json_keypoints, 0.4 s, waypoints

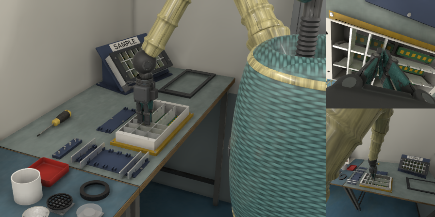R 536 -439 56, 0 -1 -100, -22 -98 1, 3. Base. Camera 185 1008 790, 17 -89 -42, -98 -20 2
{"arm": {"points": [536.5, -437.8, 176.1, 538.7, -427.3, 56.0, 533.6, -450.0, 56.2]}, "base": [0.0, 0.0, 0.000]}

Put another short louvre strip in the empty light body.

{"arm": {"points": [536.6, -438.1, 174.8, 540.2, -422.7, 54.7, 532.8, -455.0, 54.9]}}
